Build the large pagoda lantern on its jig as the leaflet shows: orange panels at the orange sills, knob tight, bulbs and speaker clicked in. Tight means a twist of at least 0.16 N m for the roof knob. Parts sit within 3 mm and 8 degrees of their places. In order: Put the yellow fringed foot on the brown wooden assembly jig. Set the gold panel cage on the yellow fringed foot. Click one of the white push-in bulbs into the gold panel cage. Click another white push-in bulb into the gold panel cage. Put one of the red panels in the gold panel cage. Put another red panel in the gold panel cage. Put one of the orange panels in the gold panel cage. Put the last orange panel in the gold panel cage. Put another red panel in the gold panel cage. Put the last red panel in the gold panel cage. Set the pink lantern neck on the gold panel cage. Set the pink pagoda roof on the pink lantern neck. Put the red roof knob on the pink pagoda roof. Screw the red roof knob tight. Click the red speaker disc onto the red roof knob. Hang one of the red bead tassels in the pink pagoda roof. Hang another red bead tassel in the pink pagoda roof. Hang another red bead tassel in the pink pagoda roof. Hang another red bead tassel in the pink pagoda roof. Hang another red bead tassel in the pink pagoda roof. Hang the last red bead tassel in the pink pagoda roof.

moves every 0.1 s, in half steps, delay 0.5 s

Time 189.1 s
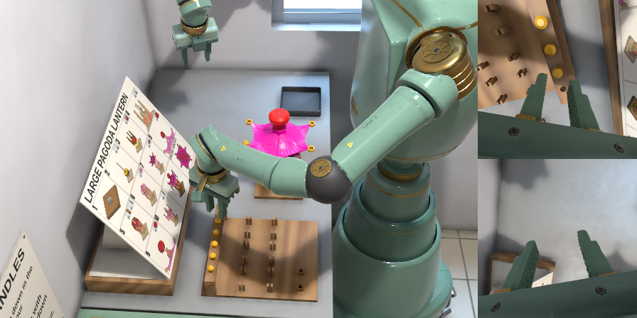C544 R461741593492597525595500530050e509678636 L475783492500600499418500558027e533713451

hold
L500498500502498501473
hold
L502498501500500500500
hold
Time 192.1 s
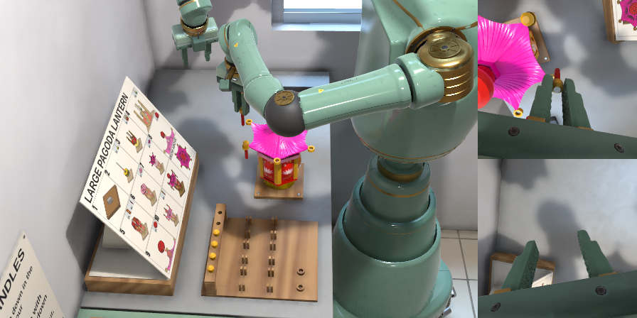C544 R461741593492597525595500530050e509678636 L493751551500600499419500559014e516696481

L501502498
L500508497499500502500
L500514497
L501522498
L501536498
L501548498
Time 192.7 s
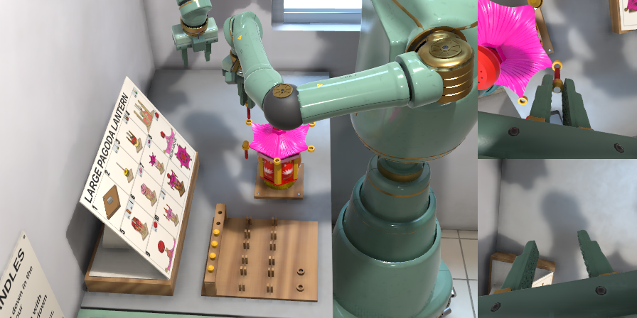C544 R461741593492597525595500530050e509678636 L496750553501600499419501559014e516695484

L500546500
L500538500
L501522498
hold
hold
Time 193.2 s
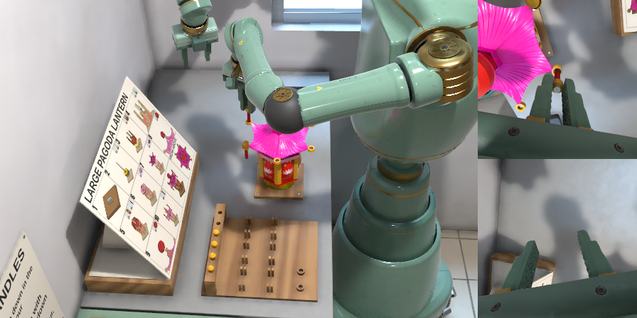C544 R461741593492597525595500530050e509678636 L496755553501600498419501559014e516698484

hold
L501502498500500500514
L501502498500500500511
hold
hold
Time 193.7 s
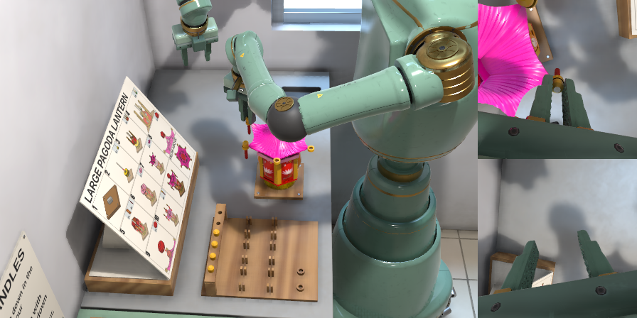C544 R461741593492597525595500530050e509678636 L496763553500600499419501559014e517703484

L502494501
L500474500
L495458494
L478470473
L456498452500500500504
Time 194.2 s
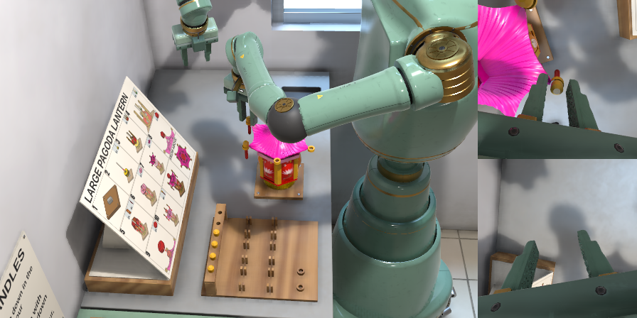C544 R461741593492597525595500530050e509678636 L496763552500600499419501559025e518703484

L438520433
L431530425
L429534421500498500497
L429532421
L431532420500500503500
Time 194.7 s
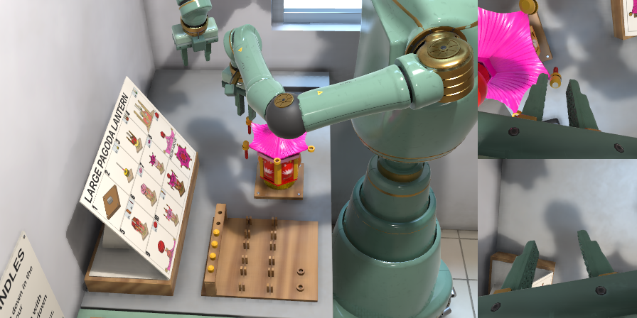C544 R461741593492597525595500530050e509678636 L494758551500600499419501559025e517700482

L436534416500500503500
L449536411
L465536403500498503500
L489536399
L509532396500498503504
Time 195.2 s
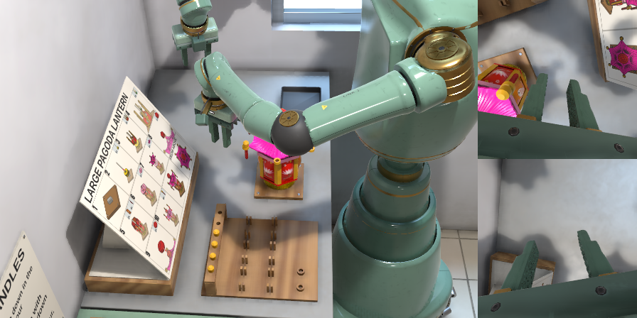C544 R461741593492597525595500530050e509678636 L478764534501600499419502559026e519704475

L527530398
L538528403502500501497
L540524415
L534520433500500500500
L519512462
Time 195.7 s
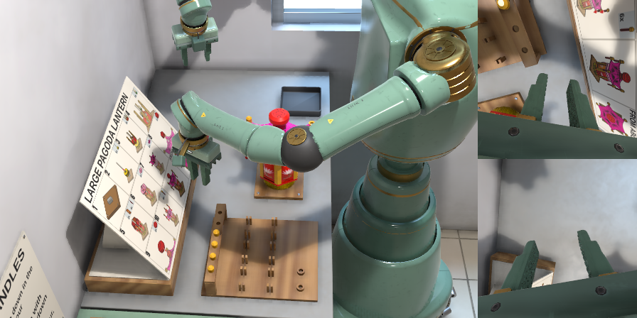C544 R461741593492597525595500530050e509678636 L465773511500600499419501558026e523708466

L508504486
hold
L500498500
L500498500
hold
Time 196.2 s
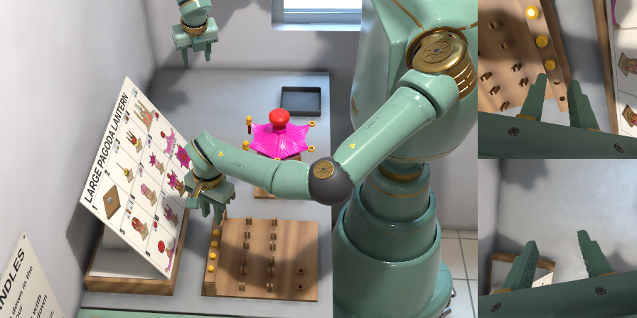C544 R461741592492597525595500530050e509678636 L474781485499600500419499558027e535712448

hold
L500522500
L500544500
L502552501500498500500
L500540500
L500522500
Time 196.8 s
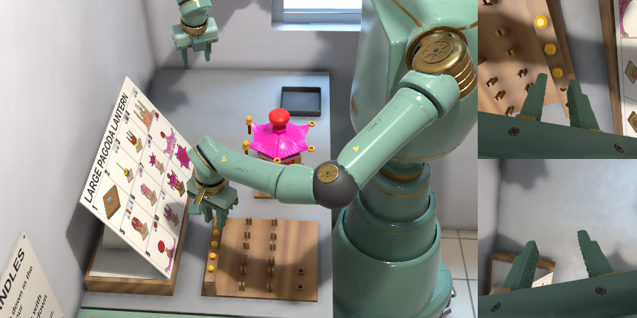C544 R461741593492597525595500530050e509678636 L475782483500600500418500558027e536712447

L500506500
hold
hold
hold
L502500501500500500473
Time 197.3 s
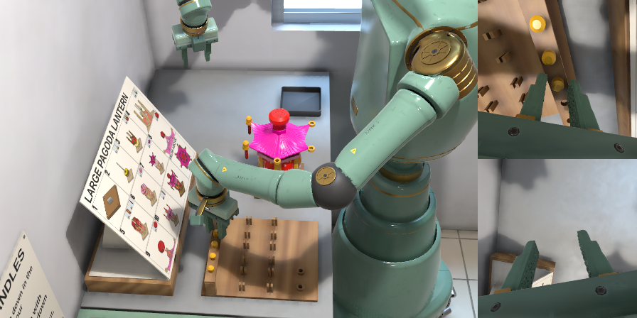C544 R461741593492597525595500530050e509678636 L474792483500600500418500557027e536716450

hold
hold
hold
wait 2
L500476500
L500454500
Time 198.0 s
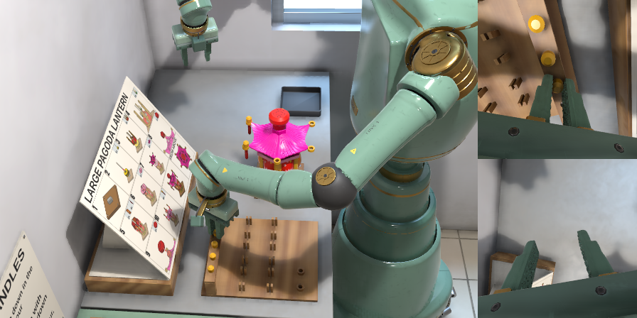C544 R461741593492597525595500530050e509678636 L474792483500600500418500557014e536717450

L500440500
L504442501
L510442507
L519446515
L539448532498502499500
L560450550
L571450562
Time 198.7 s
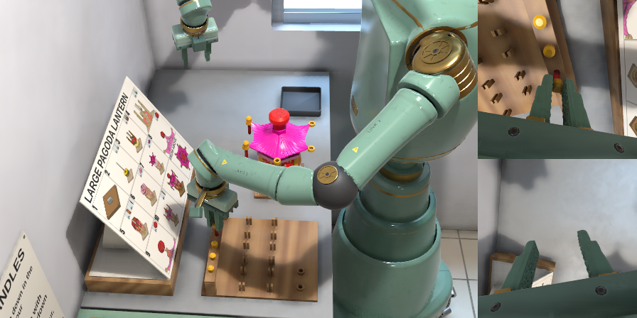C544 R461741593492597525595500530050e509678636 L474785483499600500418499557014e536713448

L576450565500502497500
L574448564
L576448565
L578448567500502497500
L576450565
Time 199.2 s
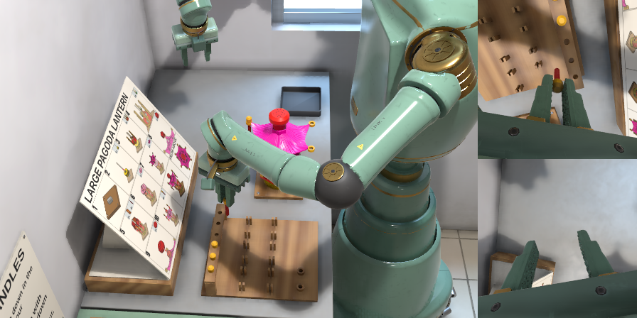C544 R461741593492597525595500530050e509678636 L483769491499600499418499558014e537707443

L568454559
L557462551
L535476529
L516492512500502497500
hold
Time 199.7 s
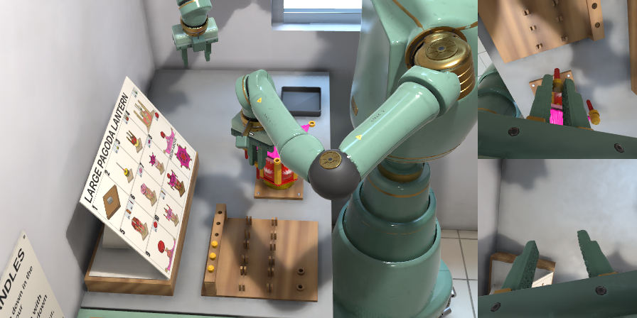C544 R461741593492597525596500530050e509678636 L501757506499600499419500559014e535700442

L500500500
hold
L502504501
L503512500500498503500
L503520500
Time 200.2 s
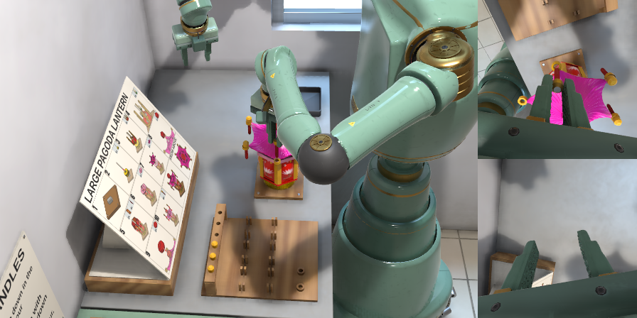C544 R461741593492597525595500530050e509678636 L512749516500600498420501560014e530694446

L501524498
L501536498
L501546498
L503546500
L502538501
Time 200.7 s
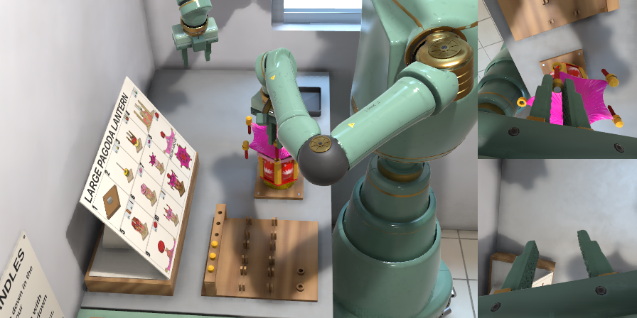C544 R461741593492597525595500530050e509678636 L512751516499600499419500559014e530695446

L502522501
hold
hold
hold
L501502498500500500515
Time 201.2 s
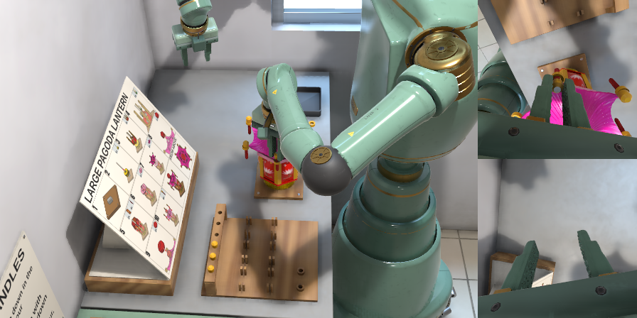C544 R461741593492597525595500530050e509678636 L512761516499600499419500559014e532702446

L501500498500500500511
hold
hold
L500496500
L500476500
L496460495500498500500
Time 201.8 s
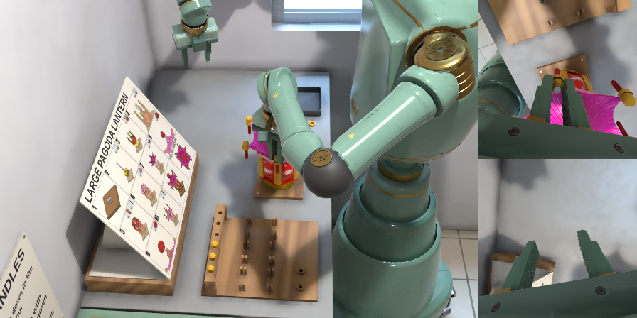C544 R461741593492597525595500530050e509678636 L512763516499600499419500559022e533704446

L478476476500490500500
L457506455500482500504
L442530438501478498500
L433540429500474500497
L433544426502472501500
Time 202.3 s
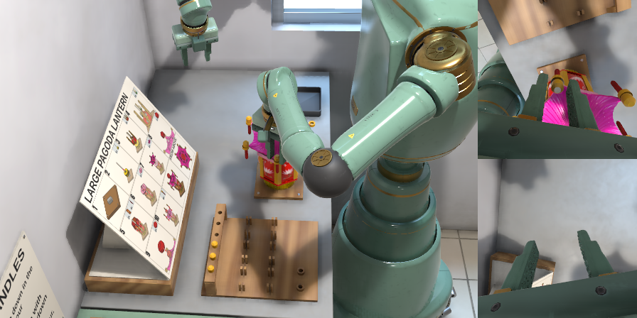C544 R461741593492597525595500530050e509678636 L512761516499600499419500559025e532703446

L433544426502472501500
L431546425502472501500
L430546427499472502500
L432546428499472502500
L434544432500474503500
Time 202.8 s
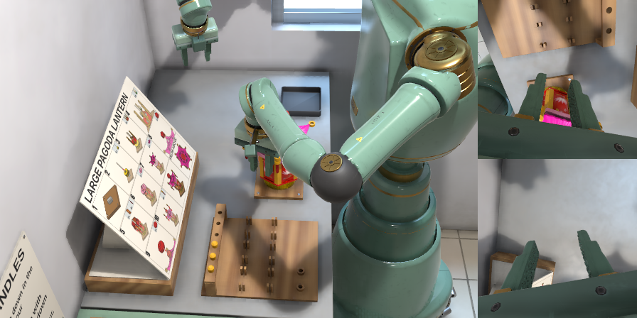C544 R461741593492597525595500530050e509678636 L503762506500600499412501548029e536702441

L443538439500476503504
L454530452500482503500
L473516472500490503497
L492504491499496502500
hold
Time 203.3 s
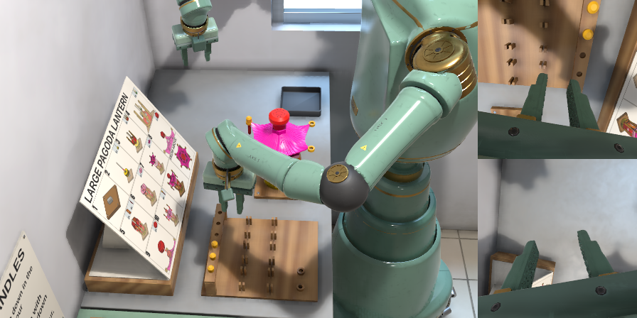C544 R461741593492597525595500530050e509678636 L483775485501600499402501522026e539707441

L500498503
hold
hold
hold
L500522500
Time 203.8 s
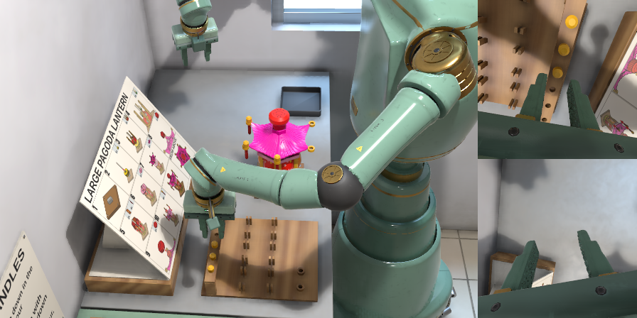C544 R461741593492597525595500530050e509678636 L474782474500600500400500509027e537709444

L500544500
L500552500
L500540500
L502522501
hold
hold
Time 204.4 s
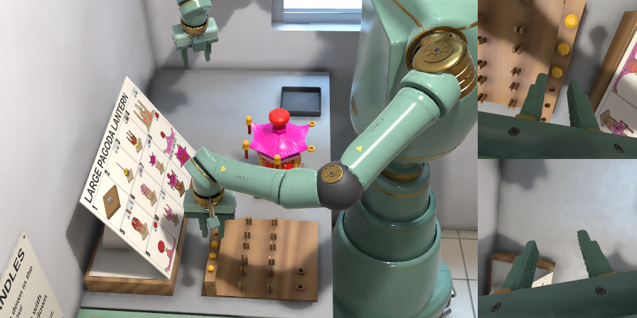C544 R461741593492597525595500530050e509678636 L474783474500600499400500509027e537710444

L500500500500500500473
hold
hold
hold
hold
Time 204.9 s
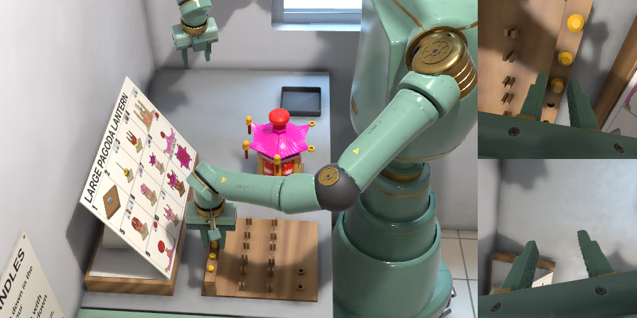C544 R461741593492597525595500530050e509678636 L474792475500600499400500509027e537714447

hold
L502474501
L502450501
L501438498
L504440501
L513444510
L527450523501500498500
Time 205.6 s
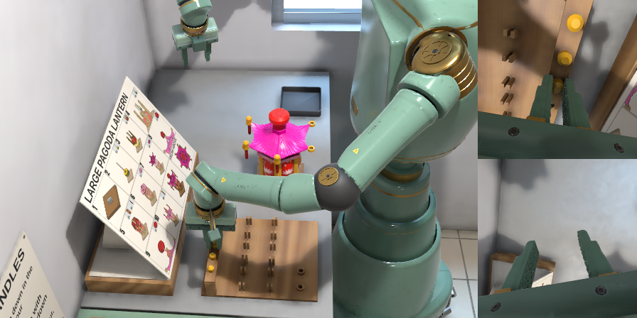C544 R461741593492597525595500530050e509678636 L474792475500600499400500509013e537714447

L553456543
L574460558
L586462568
L587464571500502497500
L588464572
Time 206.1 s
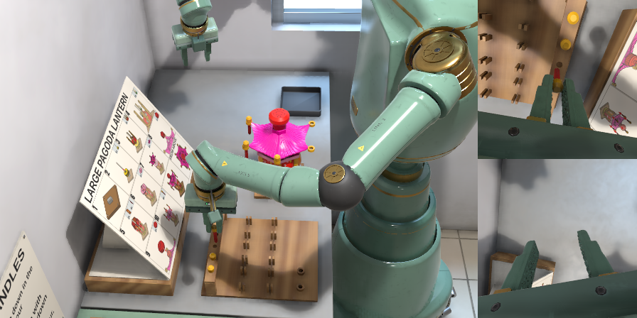C544 R461741593492597525595500530050e509678636 L475777476499600499400499509013e538708442

L588464572
L588464572
L587464571
L584464574500502497500
L579462581
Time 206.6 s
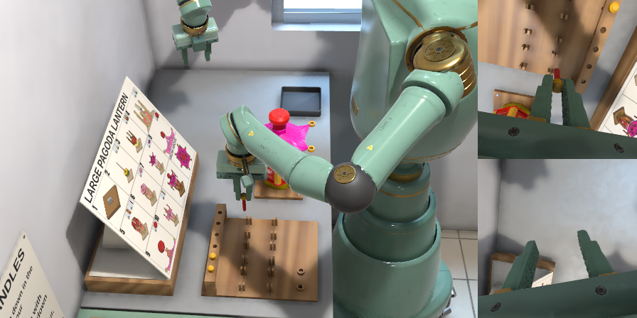C544 R461741593492597525595500530050e509678636 L492767490499600500400499509013e541704437

L573462588
L567462594
L559464598
L551464602500502497500
L547464604e449468617
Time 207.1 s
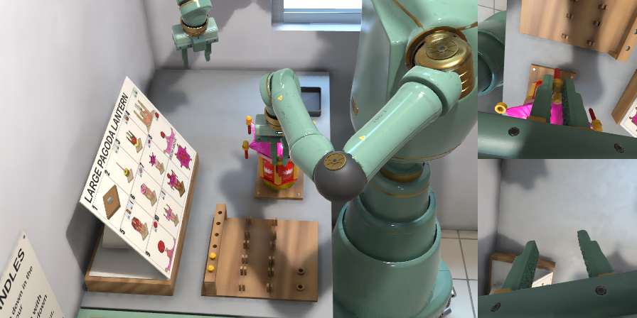C544 R461741593492597525595500530050e509678636 L514758508499600500400499510013e537699439

L544470601e462476617
L533502578
L521532549
L509532522
hold
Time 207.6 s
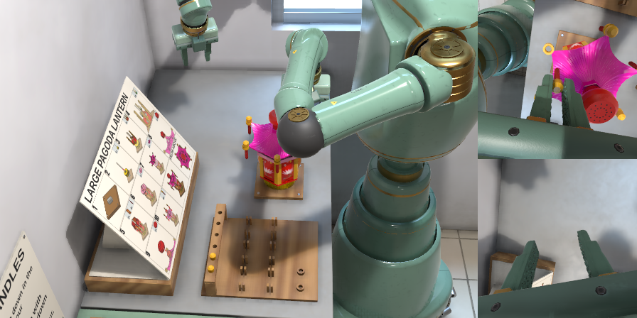C544 R461741593492597525595500530050e509678636 L531747534500600498401500511013e521691460

hold
hold
L500504500
L498508499499498502500
L498514499
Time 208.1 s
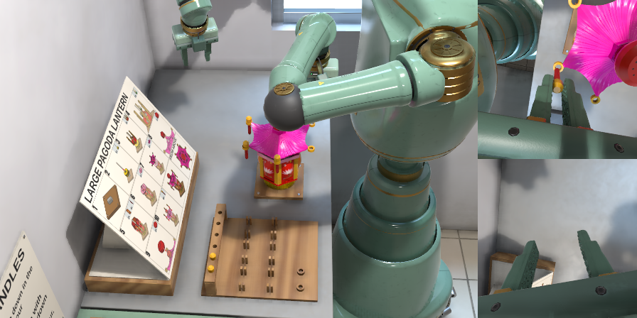C544 R461741593492597525595500530050e509678636 L537750549501600499401501511013e516691480

L500522500
L500536500
L500546500
L500546500
L500538500e511540496
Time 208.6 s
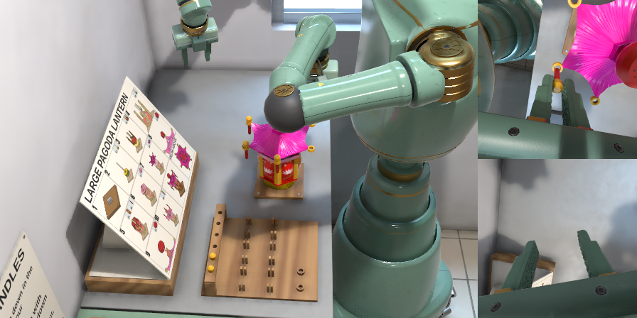C544 R461741593492597525595500530050e509677636 L536751549500600499401500510013e516692480

L501522498e508526496
hold
hold
L500500500
L500500500500500500515
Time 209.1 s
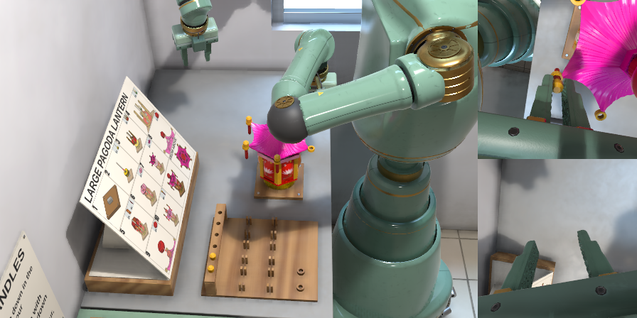C544 R461741593492597525595500530050e509677636 L536761549500600499401500510013e517699480

L500500500500500500512
hold
hold
L502494501
L503476500
L501454498
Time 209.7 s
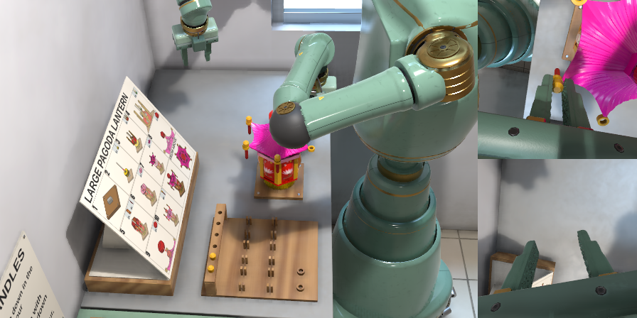C544 R461741593492597525595500530050e509677636 L536763549500600499401500510016e518702479

L497444490
L493448477
L484474448496500499500
L475500423494500501500e518500426
L469520406492500501500e529516412
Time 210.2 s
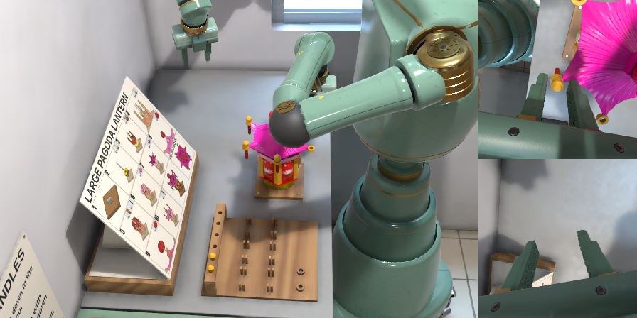C544 R461741593492597525595500530050e509677636 L536761549500600499401500510025e518701479

L465528398492500501500
L464532395492500501500
L463534394492500501500
L464534395492500501500
L463532394492498501500
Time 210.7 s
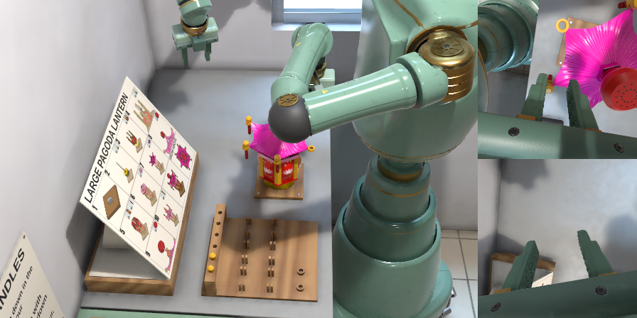C544 R461741593492597525595500530050e509677636 L533752539500600497401500510025e518693469

L463530394493498502500
L460530397493500502504
L454532402492500501500
L443534406492500501497
L429532418490498503500
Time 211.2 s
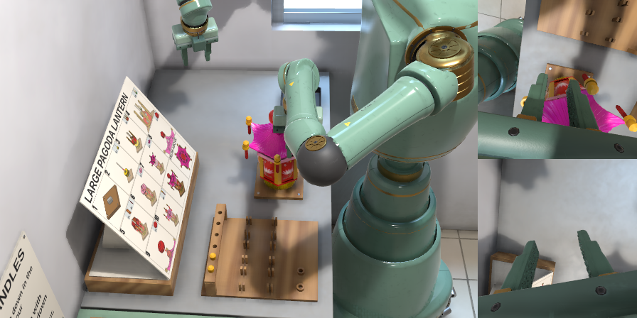C544 R461741593492597525595500530050e509678636 L524760515499600491401500510025e531697446

L416530431490498503500
L406528446493500502500
L401528455493500502500
L396528461493500502500
L398526465493500502500
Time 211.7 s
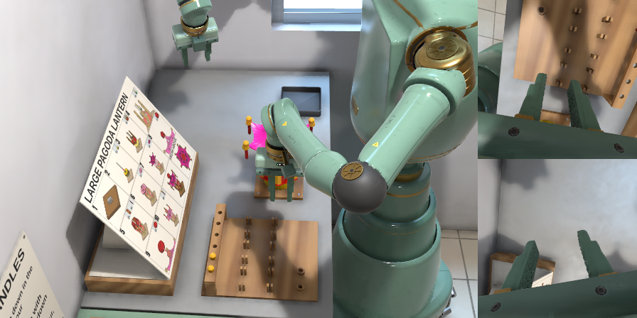C544 R461741593492597525595500530050e509678636 L512769486499599484401501510026e545699432

L410522469495500504500
L427518477495500504500
L457510487
hold
hold
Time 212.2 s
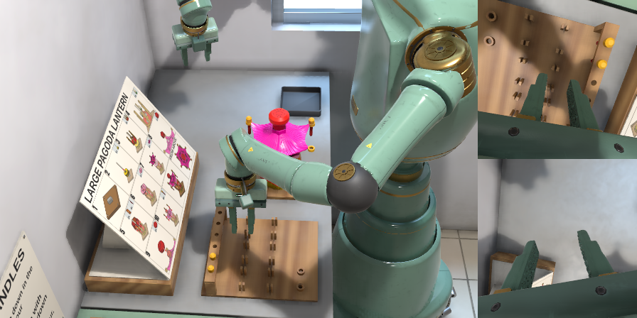C544 R461741593492597525595500530050e509677636 L488777471499597478400501509026e541703437

hold
hold
hold
L500498503
L499498504
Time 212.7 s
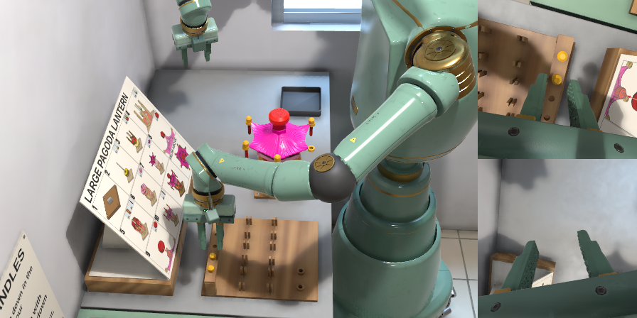C544 R461741593492597525595500530050e509677636 L473781465499597474400501509026e534706445

hold
hold
hold
L501520498
L500542497
L501550498
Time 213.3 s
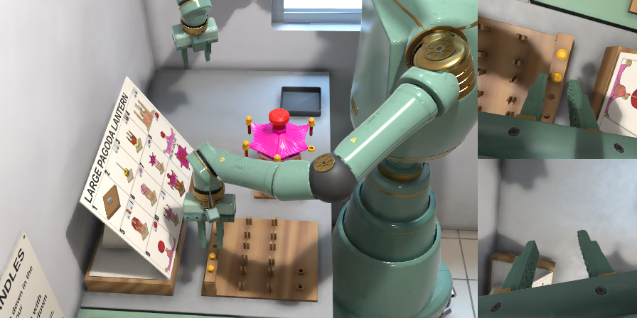C544 R461741593492597525595500530050e509678636 L473781466498597474400500509026e534706446

L500540500
L502522501
L502508501
hold
hold
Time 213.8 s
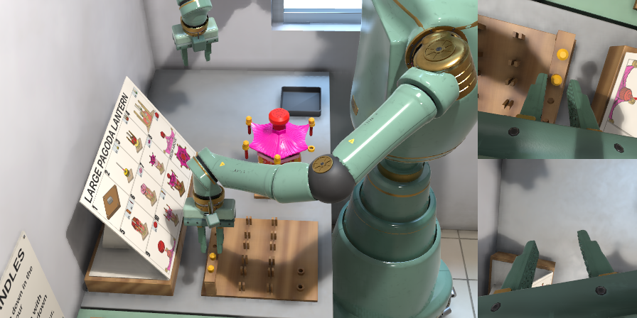C544 R461741593492597525595500530050e509678636 L473785466498597474400500509026e534708447

L500498500500498500474
hold
hold
hold
hold
hold
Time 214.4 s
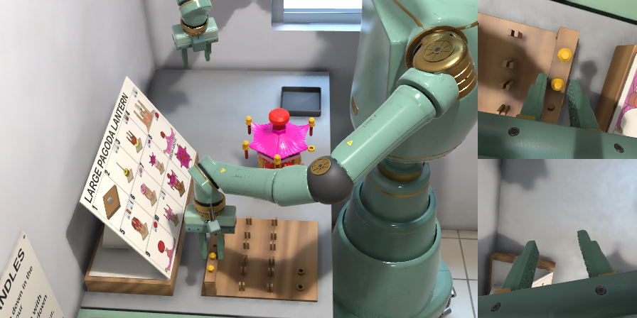C544 R461741593492597525595500530050e509677636 L473791466498597474400500509026e534711449

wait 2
L501500498
hold
L503498500
L503498500
hold
L501496498
L500478500
L500456500
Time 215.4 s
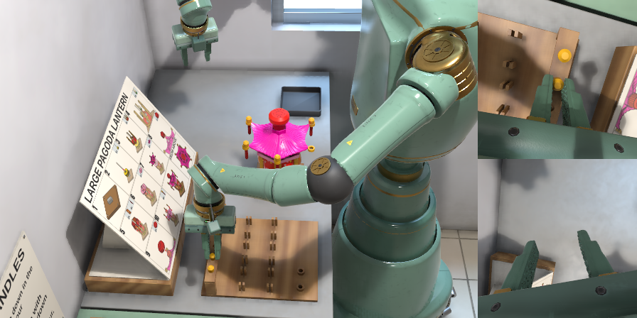C544 R461741593492597525595500530050e509678636 L473791466498597474400500509013e534711449

L502444501
L503442502500500500500
L508444506
L518450516
L539458537
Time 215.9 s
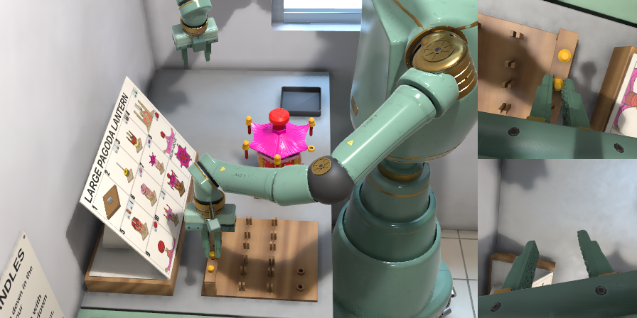C544 R461741593492597525595500530050e509678636 L473788466498597474400500509013e534710448

L559464558
L572468567498502499500
L576470572
L577470574
L577470574
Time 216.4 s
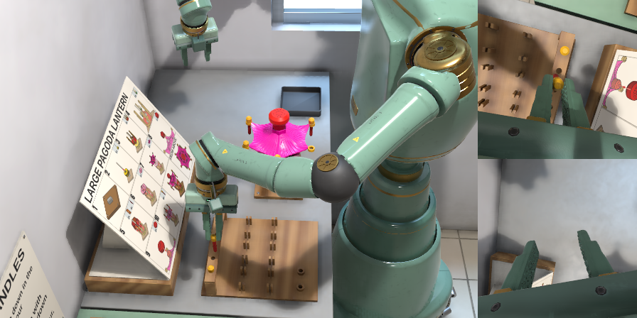C544 R461741593492597525596500530050e509678636 L475774468497597474400499509013e535703443

L577470574
L576468575500500497500
L576468575
L579468575
L579468575500500497500
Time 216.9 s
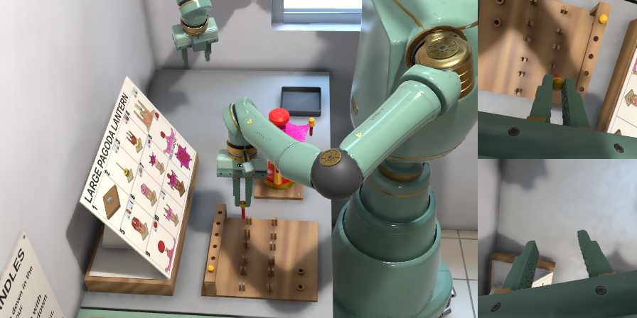C544 R461741593492597525596500530050e509678636 L493766486496596474400499510013e536699441

L579468575
L576468575
L577470574
L572472567
L564474558500502497500e474476573
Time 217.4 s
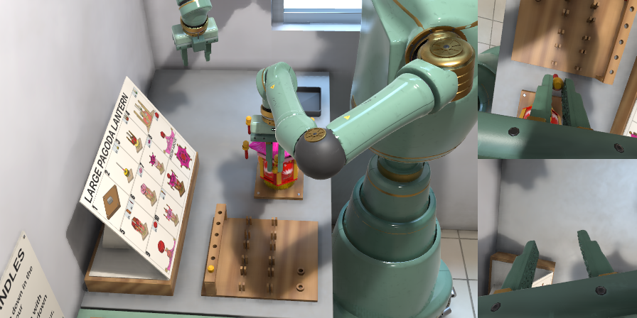C544 R461741593492597525595500530050e509678636 L513758504496596473400499510013e529692447

L539484537
hold
hold
hold
L500504500500498500500
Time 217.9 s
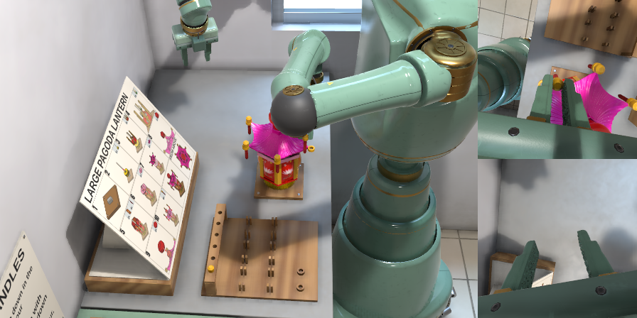C544 R461741593492597525595500530050e509677636 L531750522497596473400499510013e519682466

L497510500
L497518500
L500524500
L503536500
L500546500
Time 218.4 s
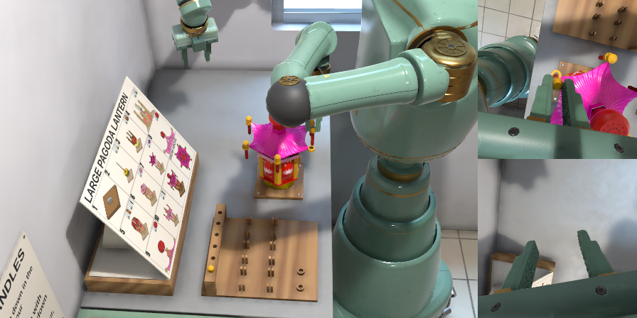C544 R461741592492597525595500530050e509677636 L534749525498596473401500510013e517681471

L500546500
L500538500
L501522498
hold
hold
